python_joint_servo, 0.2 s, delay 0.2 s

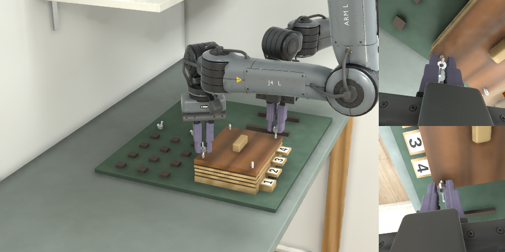R joints -12 14 -51 110 -15 -91 -24, 196 -8 102, 0 0 -100, 100 1 0, 14. L joints -16 0 -6 108 -36 -92 -18, 315 164 101, 0 0 -100, -87 -50 0, 14. Torso joints 741. Base. Camera -207 1351 737, 39 -83 -41, -91 -42 -1
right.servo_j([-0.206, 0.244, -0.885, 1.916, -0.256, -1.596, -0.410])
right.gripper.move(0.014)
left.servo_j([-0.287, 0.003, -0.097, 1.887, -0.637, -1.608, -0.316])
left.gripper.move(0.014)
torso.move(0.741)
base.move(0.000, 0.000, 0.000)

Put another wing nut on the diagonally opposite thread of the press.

right.servo_j([-0.203, 0.246, -0.889, 1.907, -0.255, -1.587, -0.408])
right.gripper.move(0.009)
left.servo_j([-0.285, 0.008, -0.101, 1.878, -0.635, -1.598, -0.312])
left.gripper.move(0.009)
